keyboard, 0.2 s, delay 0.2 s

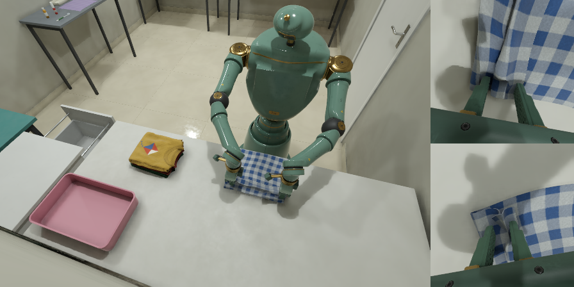R 52 940 525, 1 100 1, 31 -1 95, 23. L 276 939 459, 1 100 1, 32 -1 95, 38. Base. Camera 964, -3 78 63, 100 3 0

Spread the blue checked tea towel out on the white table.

R> f5 L> d1 f4
